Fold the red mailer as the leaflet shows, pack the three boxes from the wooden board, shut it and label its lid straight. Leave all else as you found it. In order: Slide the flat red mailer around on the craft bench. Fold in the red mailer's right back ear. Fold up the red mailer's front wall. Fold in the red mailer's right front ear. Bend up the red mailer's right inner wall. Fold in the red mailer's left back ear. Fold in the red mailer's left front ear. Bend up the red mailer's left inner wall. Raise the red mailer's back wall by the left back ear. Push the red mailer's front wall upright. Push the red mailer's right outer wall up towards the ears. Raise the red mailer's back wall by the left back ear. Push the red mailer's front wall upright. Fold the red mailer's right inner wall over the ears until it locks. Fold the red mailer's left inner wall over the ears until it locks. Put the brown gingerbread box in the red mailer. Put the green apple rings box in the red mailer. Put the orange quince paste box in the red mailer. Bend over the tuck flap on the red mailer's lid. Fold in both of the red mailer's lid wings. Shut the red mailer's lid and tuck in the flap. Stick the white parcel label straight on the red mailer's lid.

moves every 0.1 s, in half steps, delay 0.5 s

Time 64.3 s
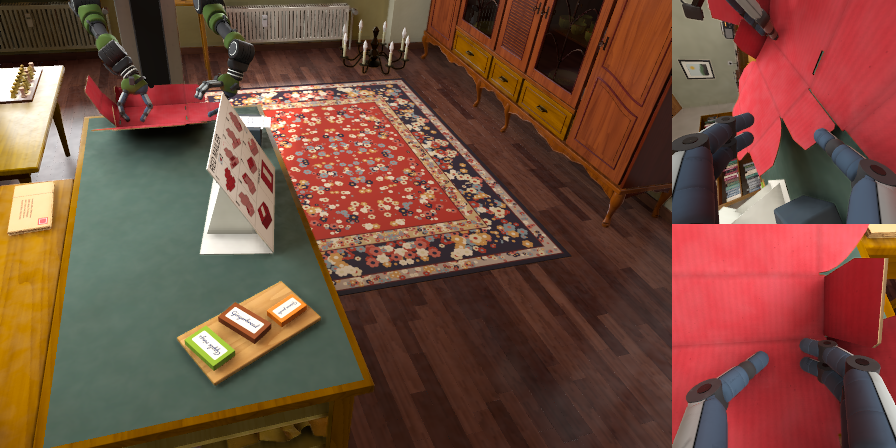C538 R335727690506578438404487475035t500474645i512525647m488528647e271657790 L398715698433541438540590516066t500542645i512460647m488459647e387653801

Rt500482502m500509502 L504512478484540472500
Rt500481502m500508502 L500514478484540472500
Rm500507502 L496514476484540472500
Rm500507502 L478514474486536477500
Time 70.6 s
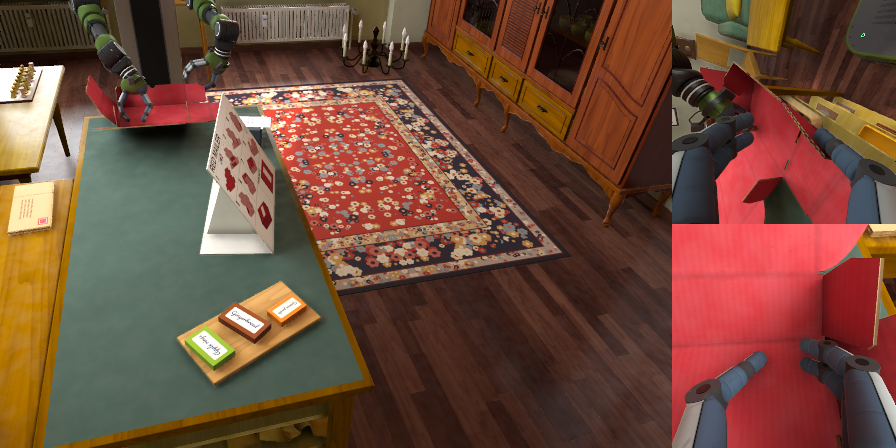C538 R335727690507578438404489475036t500472646i512525647m488525646e270657790 L379711736426559468551580531067t500543646i512460647m488459647e373657825

L413530486
Rm500497500 L421536509500500502500
L434536522t500499501
L458528520
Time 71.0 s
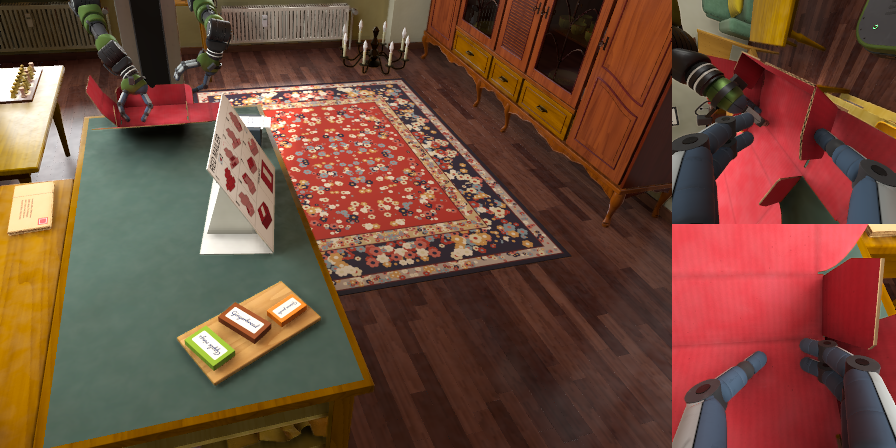C538 R335727690507578438404489475036t500472646i512525647m488525646e270657790 L373709726426559468551580531066t500542645i512460647m488459647e375657819

Rt500499501m500498501
L492508503
Lt500501500
hold
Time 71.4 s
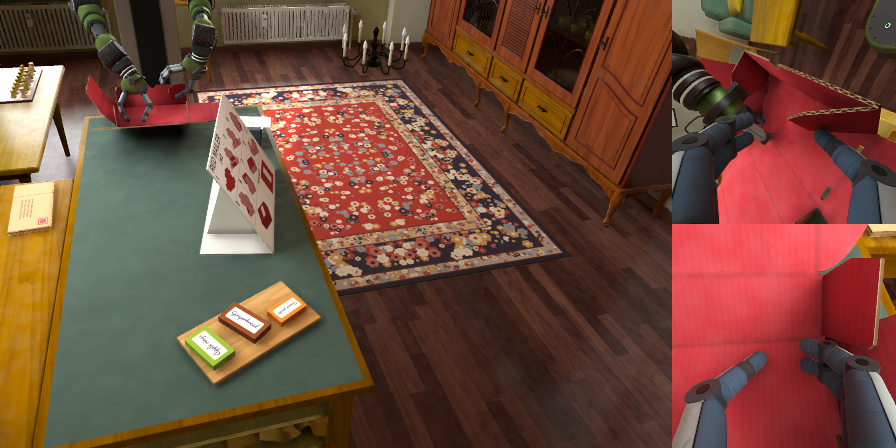C538 R335727690507578438404489475036t500472646i512525647m488525646e270657790 L359714725426559469551580531065t500542645i512460647m488459647e374657821

hold
Rm500499501
Lt500502500
Rt500500501 L498500498
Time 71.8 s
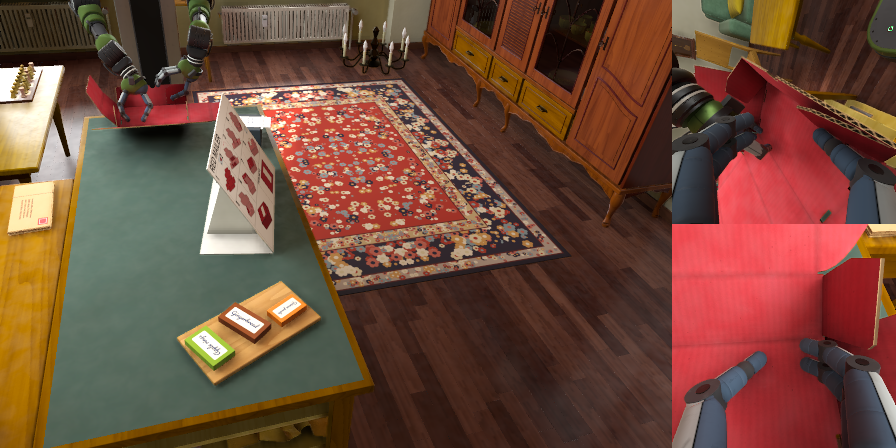C538 R335727690507578438404488475036t500472646i512525647m488525646e271657790 L356716727425559468550581531065t500541646i512460647m488459647e373657823

L496500498
Rm500500501
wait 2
L524488482
Rm500500501 L551476471
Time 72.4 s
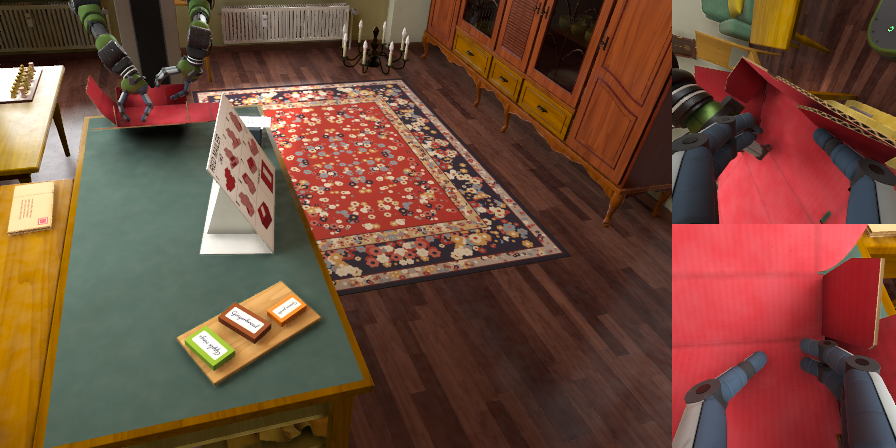C538 R335727690507578438404488475036t500472646i512525647m488525646e271657790 L356716727425559468550581531065t500542646i512460647m488459647e373657823

L587466474
L609466496
Rm500501502 L612478522500500502500
L604496544496500504500t500499500
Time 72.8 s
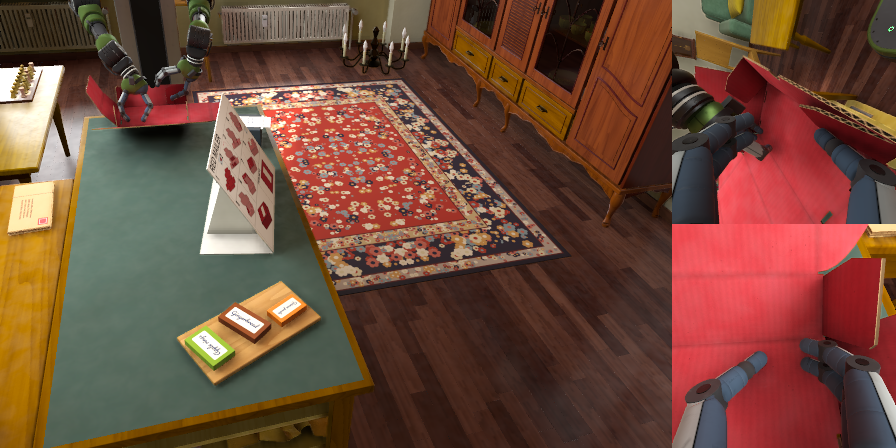C538 R335727690507578438404488475035t500473646i512525647m488525646e271657790 L356716727425559468550581531066t500542646i512460647m488459647e373657823

L597518563491500509500
L593536579489500513500
L591550583486500517500
L591556577486500517500
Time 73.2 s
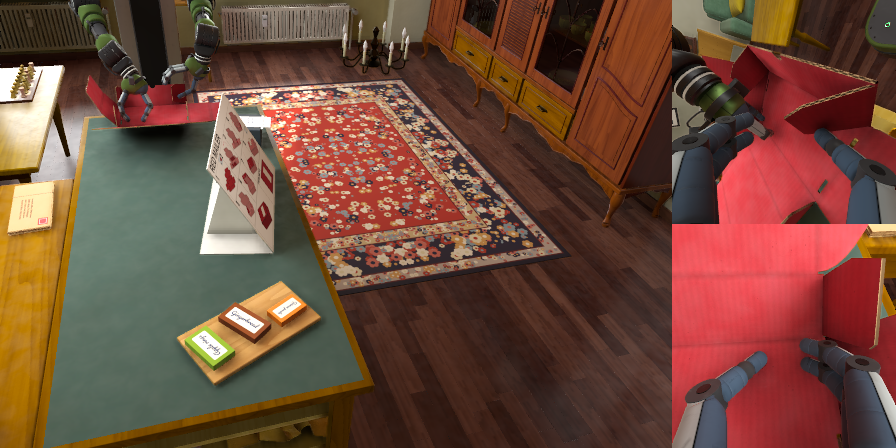C538 R335727690507578438404488475035t500473646i512525647m488525646e271657790 L366712724425558468550581531067t500543646i512460647m488459647e375657818

Rm500502501 L593562565486502517500
L592566549485502515500
L582562522487502513500
L567554492489500509500
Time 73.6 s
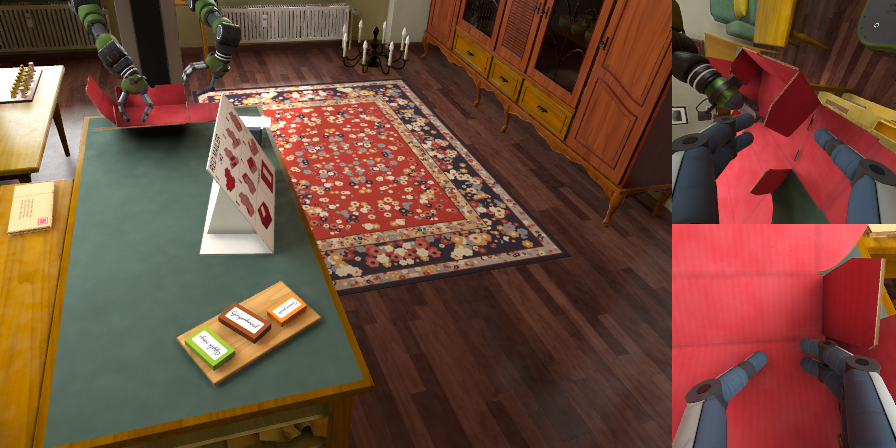C538 R335727690507578438404488475035t500473646i512525647m488525646e271657790 L382712732423554466547584528066t500542646i512460647m488459647e376657821

Rm500502502 L544532460493500505500
L523508442
L509474445
Rt500499500 L502444458
